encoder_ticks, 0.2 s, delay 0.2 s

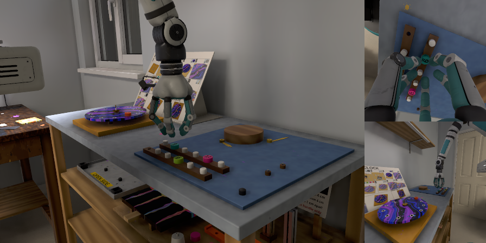R joints 8 34 122 0 24 26, 487 -59 74, 0 0 -100, 83 -56 0, 35, tips 0 -25 146, 24 -8 146, 15 21 147, -15 21 147, -23 -8 147. Torso joints 803. Base. Camera 19 -708 295, 59 77 -24, 79 -61 -4
2139,2438,3435,2049,2318,2347,35,0,-25,146,24,-8,146,15,21,147,-15,21,147,-23,-8,147,803,0,0,2048

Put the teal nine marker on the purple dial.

2136,2448,3434,2049,2309,2371,36,0,-26,146,23,-8,146,14,20,147,-15,21,147,-23,-8,147,803,0,0,2048
